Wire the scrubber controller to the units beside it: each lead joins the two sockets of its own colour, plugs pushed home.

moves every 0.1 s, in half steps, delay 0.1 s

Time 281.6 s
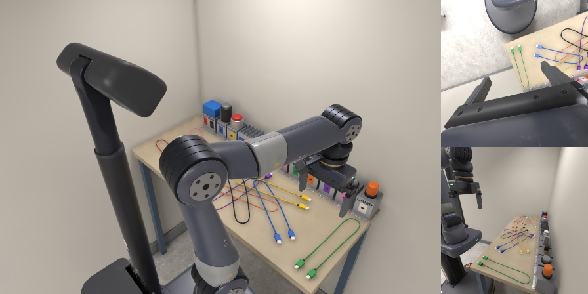C536 R558647391500600501435500576110e483584353

hold
B500503500
B501512500
B501523500
B502535500
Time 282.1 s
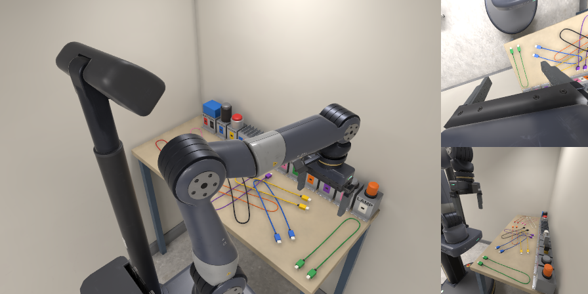C536 R556647395500600501435499576110e480584357

B502545500
B503553500
B503559500
R500500500 B503564501
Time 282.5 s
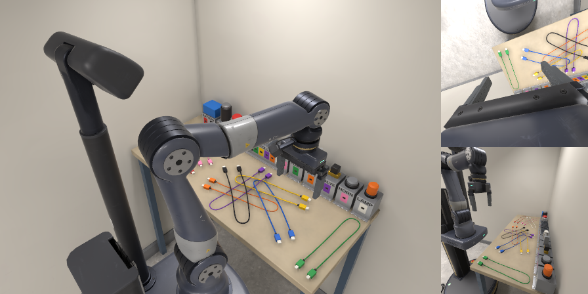C536 R542647412500600501435499576110e467584374

B503566501
B504565500
B504563500
B503559500
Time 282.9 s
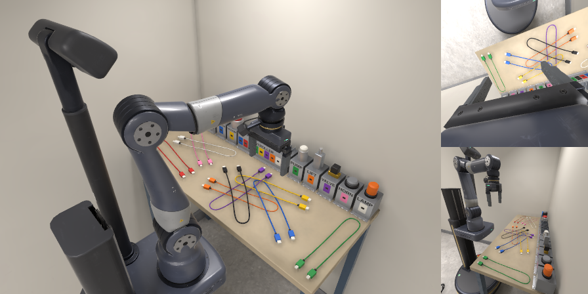C536 R525647435500600501435500576110e450584397

B502554500
B502544500
B502534500
B501524500
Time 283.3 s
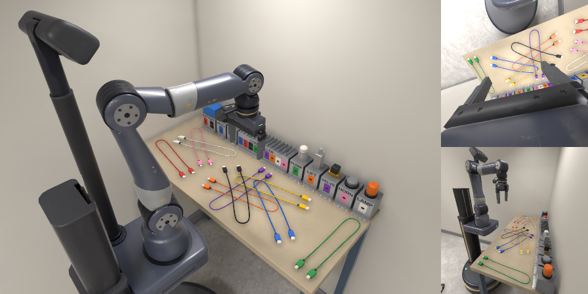C536 R513647451501600501435500576110e438584413

B501513500
hold
hold
hold
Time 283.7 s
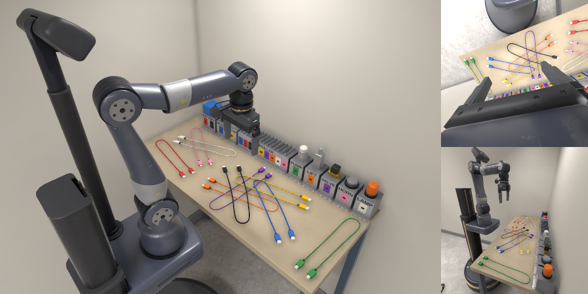C536 R511647453500600501435500576110e436584415

hold
hold
hold
R500502500500500500460
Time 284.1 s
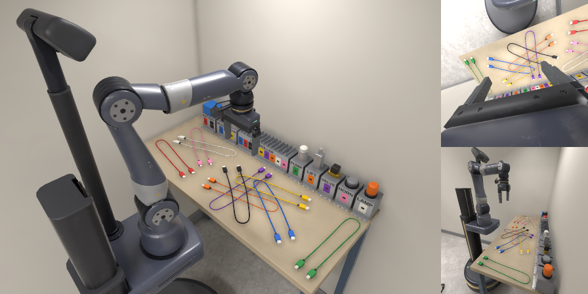C536 R511647453500600501435500576110e436584415

R501510507502496499460
R502522517504490499460
R502542536507482499460
R502562551510476496460
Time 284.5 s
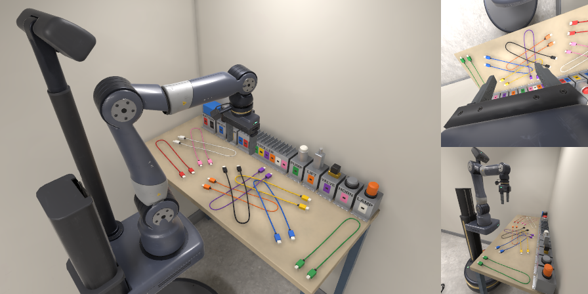C536 R511652458501600504430498571077e438584416

R503580567513470494460
R503590577516464494464
R503596580517462495500
R502596581517462495500
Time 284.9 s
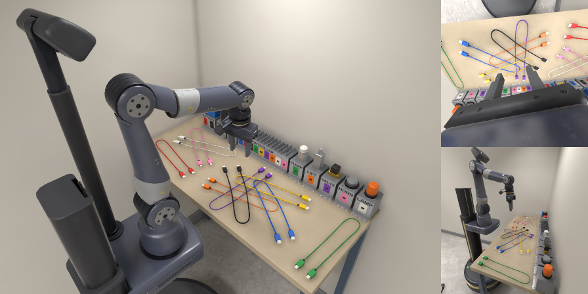C536 R512671473503599514414495551041e446584420

R502596581517460493500
R502596581517460493500
R502596581519462494500
R502596581519462494500
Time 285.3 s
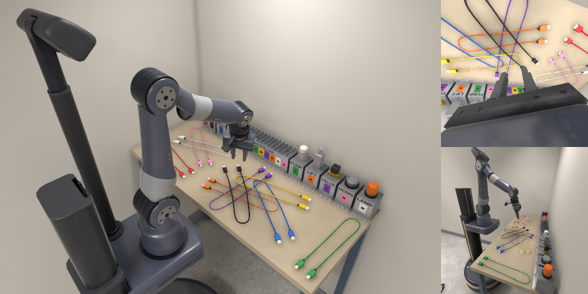C536 R513692491501596527403494524032e460586432

R502596581519460494500
R502594578516462494500
R501586571516466494500
R500570558514472495500
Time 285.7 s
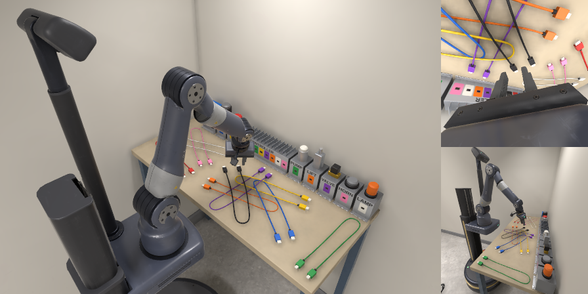C536 R513712508496593537400497496032e475594448

R502548541510480496500
R501528526506486498500
R499512511
hold
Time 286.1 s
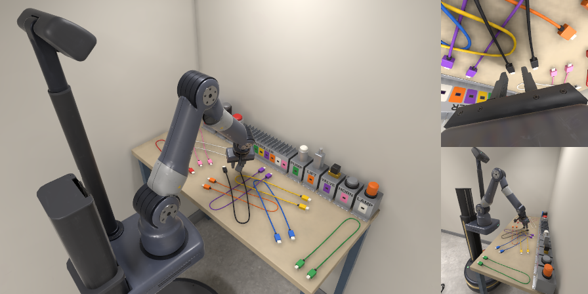C536 R513719515493591541401500485032e481599455

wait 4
R500498497
hold
R500498497
hold
hold
R502504506499500498500
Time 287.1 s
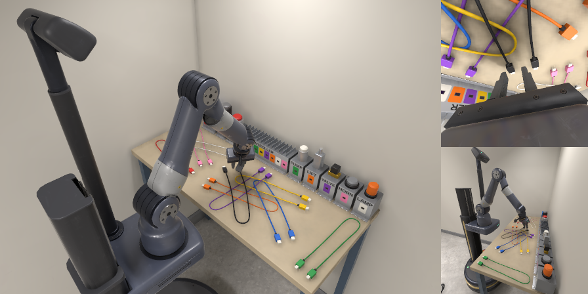C536 R513719514493591541401500485032e481599455

R506508513496498498500
R509520519493498498500
R510528521490498498500
R508530515493498498500
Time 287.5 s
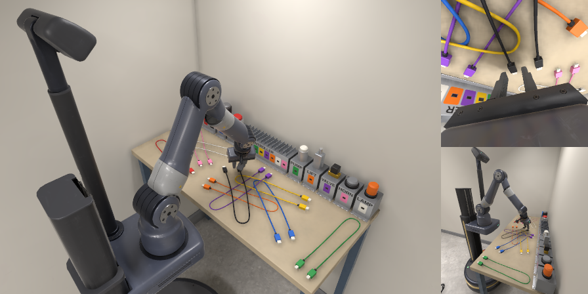C536 R515723518494593536401500483032e483602460

R503524503
R499516498
R499510498
R499506498
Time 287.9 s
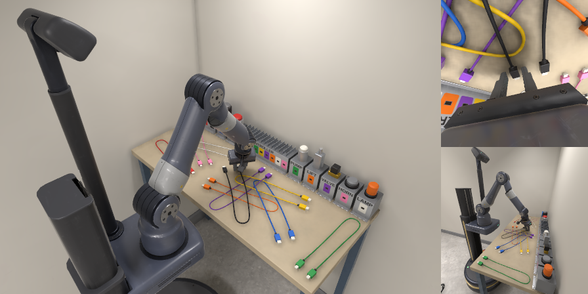C536 R516727519494593535401500483032e485605462

hold
hold
R500498497500500500468
hold
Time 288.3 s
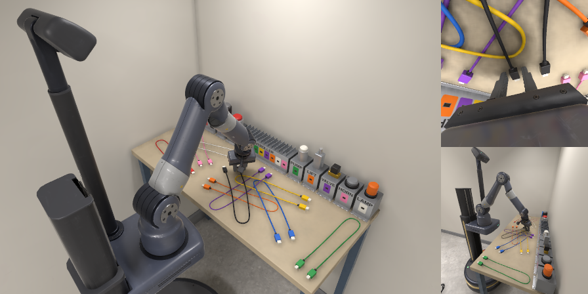C536 R515728519494593535401500483028e485605463

hold
hold
hold
hold
R500486500
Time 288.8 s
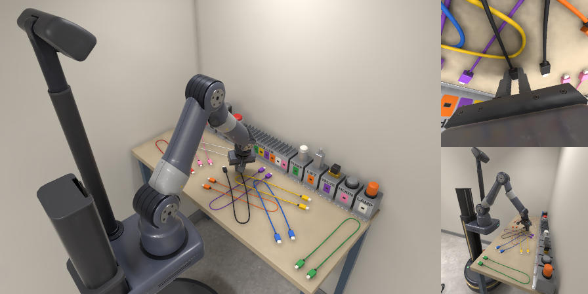C536 R516728519494593535401500483017e485605463

R495470504500502500500
R484452522500510500500
R469442543503520500500
R450442565503530500500
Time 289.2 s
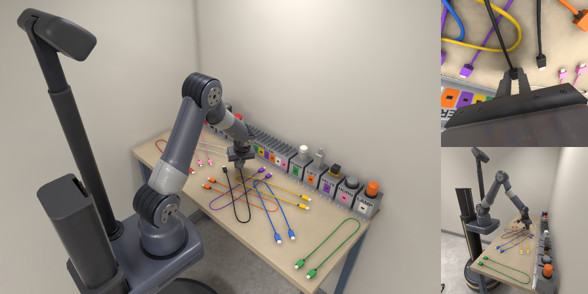C536 R513720523496593536401500488017e478601461

R438450581503538500500
R430464593504544499500
R426478597504548499500
R424488598504548499500
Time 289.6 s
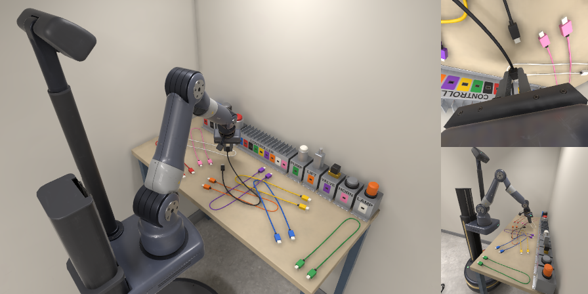C536 R500711541507593537401501517017e466599466

R427496596506546500500
R430502599506548500500
R435508602504548499500
R446514606504544499500
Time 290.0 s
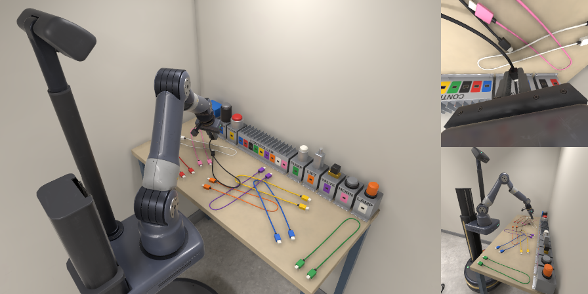C536 R484711563520592535413501550017e456607480

R456520605504540499500
R475524593504530499500
R492522576504520499500
R504518550503510500500
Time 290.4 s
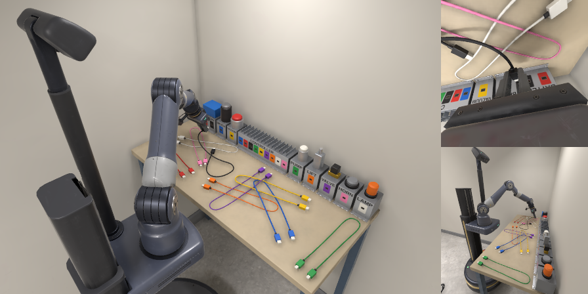C536 R476716584530591530429500570017e451624495

R508514527
R506506510
hold
hold
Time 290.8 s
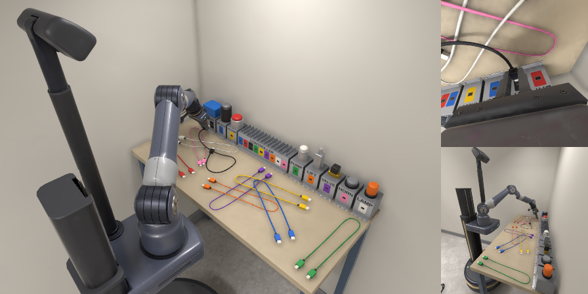C536 R478719590530591529431500572017e452628498

hold
R500498497500502500500
hold
hold
hold
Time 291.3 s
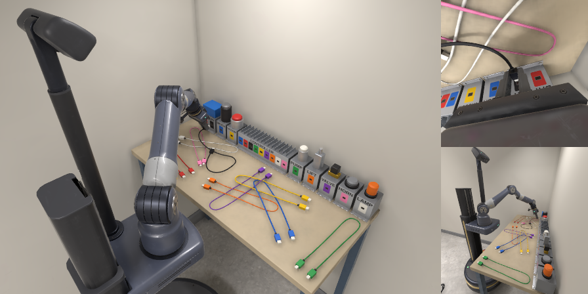C536 R478719590531591529431500573017e452628498

R507498505502500499500
R513500512503502497500
R513500512
R509498508
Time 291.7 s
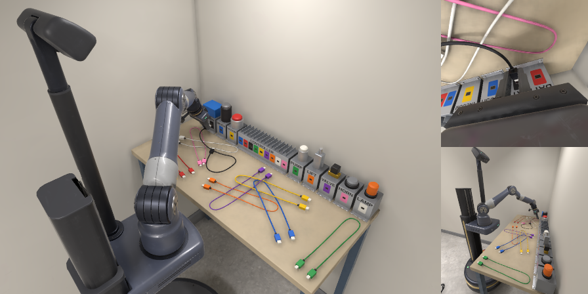C536 R480719592532590530432500573017e452630499

R508498503
R508498503
R507498505
R508498506
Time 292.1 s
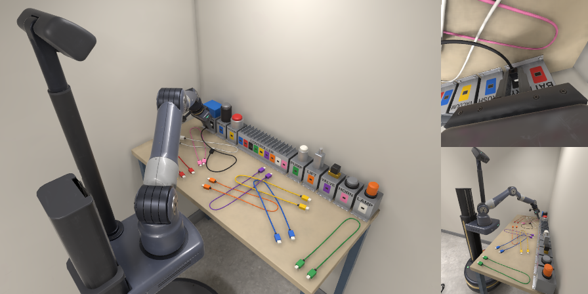C536 R481719594532590530432500573017e453632500

R511498506
R514498509
R516498512
R519498515
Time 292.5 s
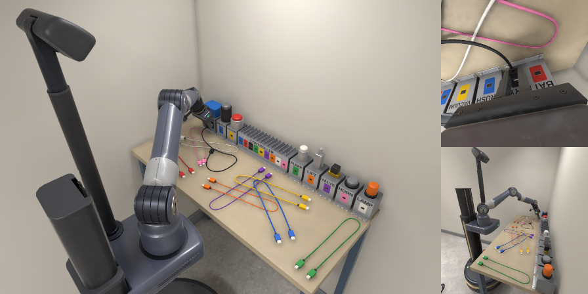C536 R482719595531591529432500573017e454634501

R517498514
hold
R507498505
R502498499
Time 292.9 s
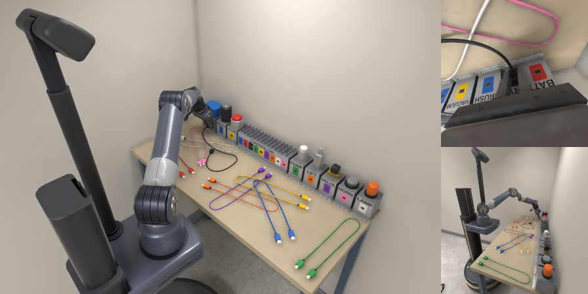C536 R483719595531591529432500573017e454635501

R500498497
R499498496
hold
hold
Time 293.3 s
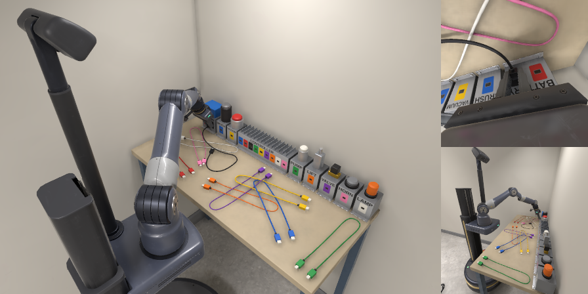C536 R483719595532590530432500573017e454634500

hold
R500498494500500500510
R499498496500500500506
R499496496
hold
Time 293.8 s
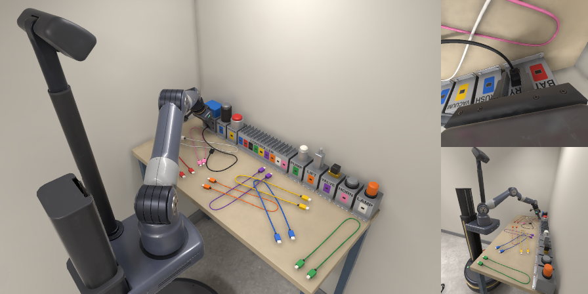C536 R483719595532590530432500573023e454633500

R497492497
R495482494
R492470478500498500500
R489458457500490500500
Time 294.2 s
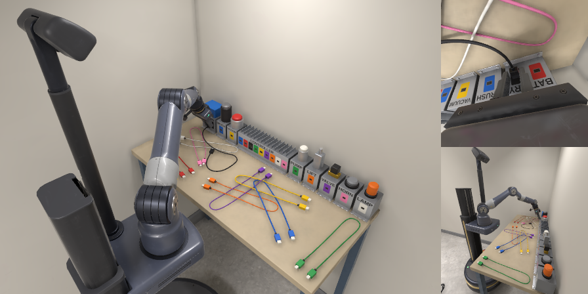C536 R482716593532590530432500573023e453630498

R492460430500480500509
R501474404498470501500
R508490387498464501500
R509502380498462501500
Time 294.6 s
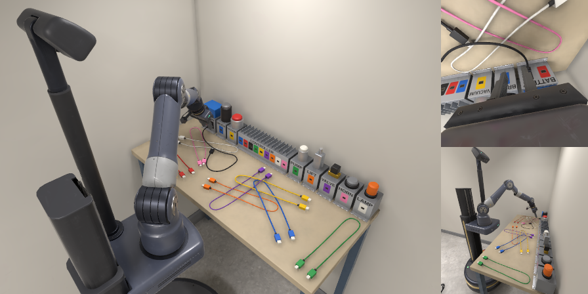C536 R481710575525590536418500557032e455611484

R508510387497468500500
R507514401497476500500
R505512427498482501500
R505508451498488501500
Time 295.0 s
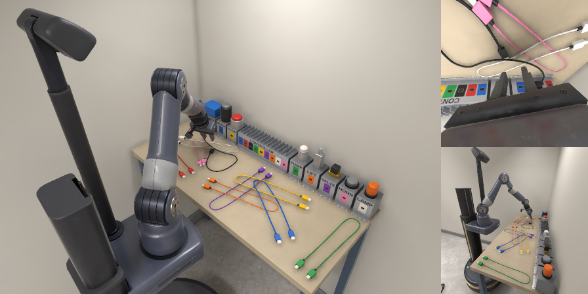C536 R482713555517590540408500540032e457602473

R503504473498494501500
R499502487
hold
hold
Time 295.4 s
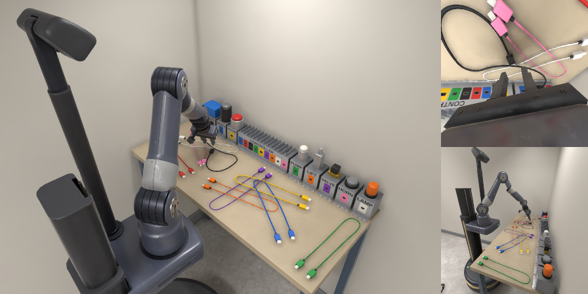C536 R483714551516591539407500537032e458601471

hold
R507508502500498500500
R511520506
R511536506500498500500
R508544503500498500500
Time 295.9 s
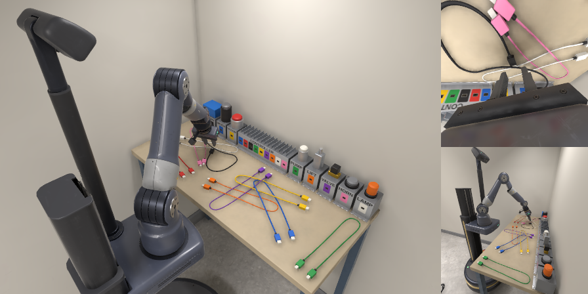C536 R484718553515591539407500536032e460604474

R504542499
R502534499
R500524497
R500516497
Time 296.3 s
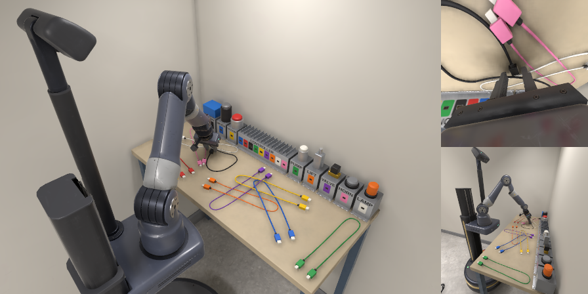C536 R485726553515591539407500536032e461608479

R500506497
hold
hold
R500500497500500500468
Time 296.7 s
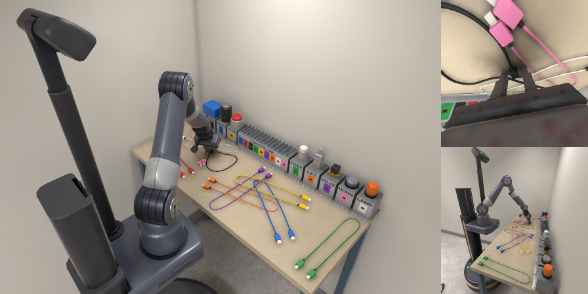C536 R485727553515591539407500536032e461608480

hold
hold
hold
hold
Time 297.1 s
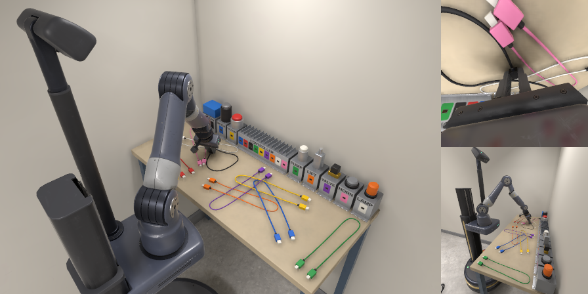C536 R485727553515591539407500536017e461608480

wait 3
R498496489
R496488477497500500500
R499472477487500503500
R501458486477500510500
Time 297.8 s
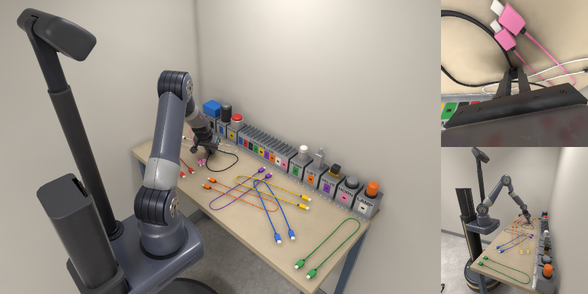C536 R484725550515592536407501536017e461606477

R500450494468500512500
R500444497467500513500
R500444500467500513500
R502448499468500512500
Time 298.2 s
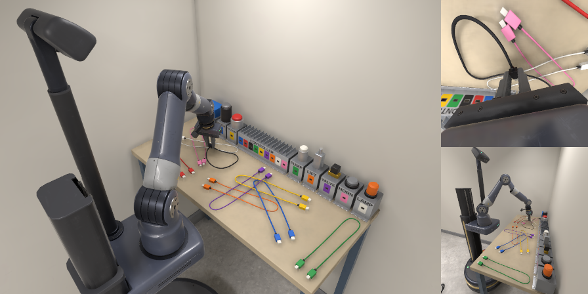C536 R484713549505599513406500535017e461606477

R500460497475502508500
R502474496486502505500
R500486497494500502500
hold
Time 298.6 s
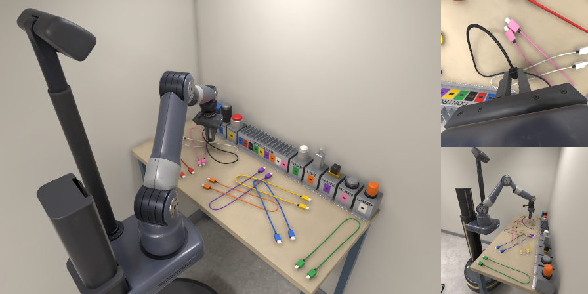C536 R484707549500600500407500536017e462608479

R500498497
R500498497500500500500
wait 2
R510500494502504499500
R523502490506508498500
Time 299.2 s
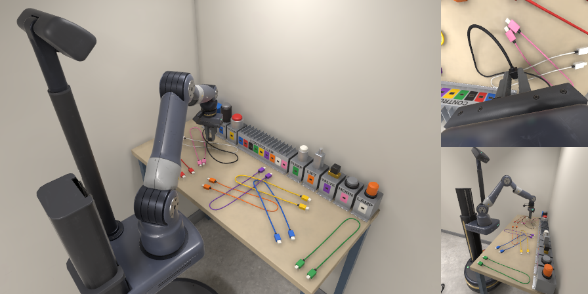C536 R485707549500600500407500537017e463608479

R544502483513514494500
R560504477519522491500
R580508473524530487500
R591514471527534482500
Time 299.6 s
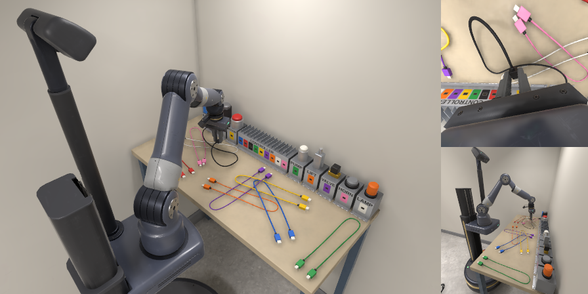C536 R497709545508599512414500551017e466604473

R598522473530536479500
R595526478527532479500
R580528488521524482500
R562526498515518487500
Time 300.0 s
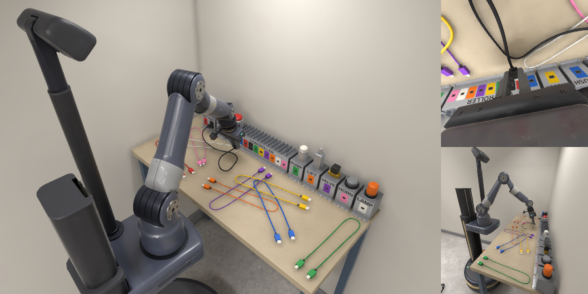C536 R517714541526593527428500570017e472604470

R542520506509510492500
R524512506
R510506502
hold
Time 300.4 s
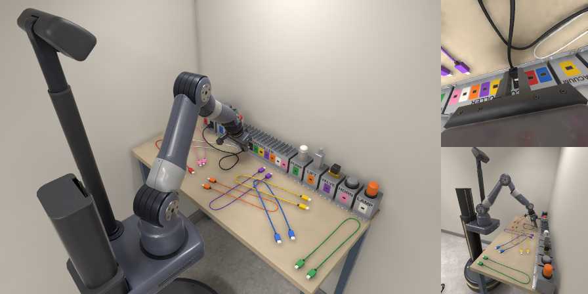C536 R524718542531591529432500573017e475607472

R499498498
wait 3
R503500503
R505500506500500497500
R508500506
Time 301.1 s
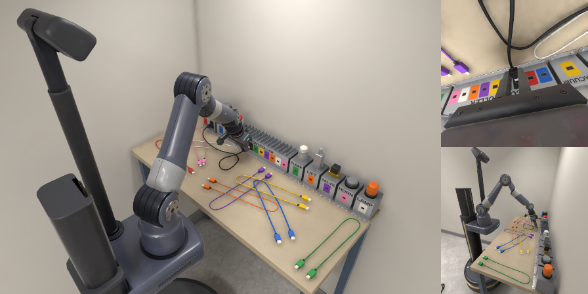C536 R524718543531591529431500573017e475607473

R507498505
R507498505
R507498505
R507498505
